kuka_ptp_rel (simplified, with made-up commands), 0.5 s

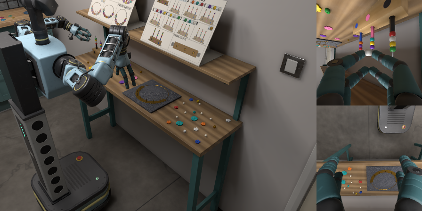R joints 66 110 -29 136 124 -109 -54, 250 -350 1072, 0 0 -100, 0 100 0, 112, tips 19 -66 131, 19 66 131, -19 66 131, -19 -66 131. L joints 53 85 -60 72 -28 63 6, 530 462 963, 58 -67 -47, 75 66 0, 10, tips 18 11 131, 19 -15 131, -19 -8 129, -19 7 129. Torso joints 636. Base. Camera -361 -1271 1706, 55 60 -58, 74 -67 1

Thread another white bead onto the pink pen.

R: PTP_REL {A1 0.17, A2 0.22, A3 -0.07, A4 0.12, A5 0.13, A6 0.05, A7 -0.07}
L: PTP_REL {A1 4.30, A2 -8.99, A3 1.87, A4 -1.91, A5 -8.67, A6 -9.40, A7 10.35}
L: GRIP(0.0)
L: SET_thumb({thumb_x 0.0, thumb_y -1.1, thumb_z -0.4})
L: SET_index({index_x 0.0, index_y 1.0, index_z -0.5})
L: SET_middle({middle_x 0.0, middle_y 1.3, middle_z -1.0})
L: SET_ring({ring_x 0.0, ring_y -1.0, ring_z -0.1})
